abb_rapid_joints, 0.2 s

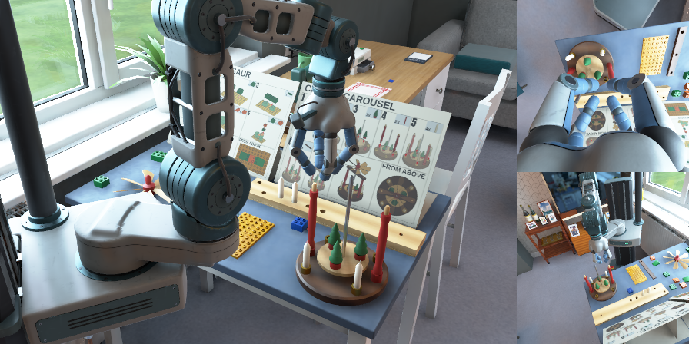R joints 31 -49 -7 120 0 66 -55, 471 1 266, 1 0 -100, 30 95 1, 26, tips 0 -23 157, 23 0 157, 0 23 157, -22 0 157. Torso joints 580. Base. Camera 13 -764 757, 33 80 -50, 92 -38 0
MoveAbsJ [31.4,-49.3,-7.0,120.1,-0.3,66.5,-54.6], vmax, fine, tool0;
g_MoveTo 26.3;
Set_thumb [0.0,-22.5,157.3];
Set_index [22.7,0.0,157.2];
Set_middle [0.0,22.7,157.0];
Set_ring [-22.3,0.0,156.8];
Set_torso [580.3];
Set_base [0.0,0.0,0.0];

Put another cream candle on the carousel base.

MoveAbsJ [25.5,-50.3,-2.1,118.1,0.3,64.0,-53.1], vmax, fine, tool0;
Set_index [22.7,0.0,157.1];
Set_middle [0.0,22.8,157.0];
Set_ring [-22.4,0.0,156.8];
Set_base [0.2,0.0,0.0];
